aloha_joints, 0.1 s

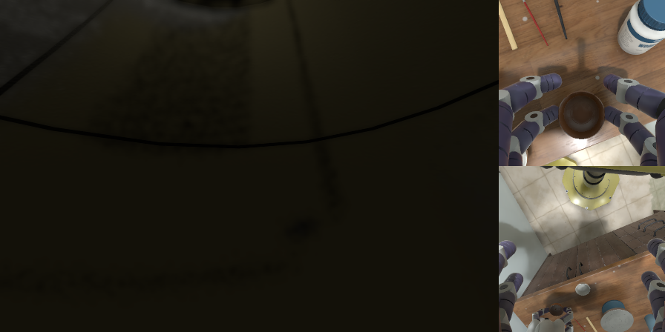R joints 130 24 -75 114 137 -100 5, 329 -70 389, 0 0 -100, -9 100 0, 202, tips 29 -117 235, 29 116 235, -29 116 235, -29 -116 235. L joints 110 -7 -107 74 -94 76 -2, 803 -169 91, 47 5 -88, 11 -99 0, 64, tips 29 45 234, 29 -44 234, -29 -49 235, -29 49 235. Torso joints 597. Camera 223 328 317, 87 -31 -38, -32 -95 3
[1.924, -0.130, -1.863, 1.283, -1.638, 1.322, -0.026, 0.32, 0.029, 0.045, 0.234, 0.029, -0.044, 0.234, -0.029, -0.049, 0.235, -0.029, 0.049, 0.235, 2.265, 0.412, -1.307, 1.993, 2.387, -1.739, 0.080, 1.00, 0.029, -0.117, 0.235, 0.029, 0.116, 0.235, -0.029, 0.116, 0.235, -0.029, -0.116, 0.235, 0.597]

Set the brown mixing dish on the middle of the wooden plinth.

[1.957, -0.044, -1.854, 1.368, -1.623, 1.349, -0.007, 0.32, 0.029, 0.046, 0.234, 0.029, -0.045, 0.234, -0.029, -0.043, 0.235, -0.029, 0.043, 0.234, 2.266, 0.411, -1.307, 1.993, 2.387, -1.739, 0.080, 1.00, 0.029, -0.117, 0.235, 0.029, 0.116, 0.235, -0.029, 0.116, 0.235, -0.029, -0.116, 0.235, 0.597]
